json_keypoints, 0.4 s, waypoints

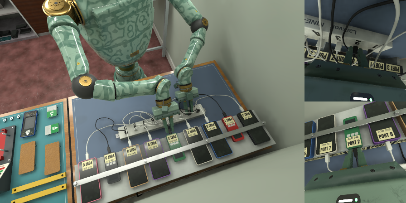R 599 -123 128, 66 -25 -70, -35 -94 0, 15. L 571 47 56, 65 -25 -72, 35 94 0, 16. Base. Camera 736 -320 832, -38 28 -88, 61 79 -1
{"right": {"points": [518.9, -92.8, 212.9, 604.8, -106.3, 128.4, 592.4, -139.3, 128.4]}, "left": {"points": [493.2, 77.1, 142.0, 577.8, 64.4, 56.0, 565.0, 30.4, 56.1]}, "base": [0.0, 0.0, 0.000]}

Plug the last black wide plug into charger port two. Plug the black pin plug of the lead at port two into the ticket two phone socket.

{"right": {"points": [516.3, -92.5, 215.2, 604.3, -101.5, 131.0, 588.6, -143.5, 131.0]}, "left": {"points": [490.6, 78.6, 145.4, 577.7, 71.7, 59.7, 560.5, 26.0, 59.7]}, "base": [-0.1, 0.0, 0.000]}
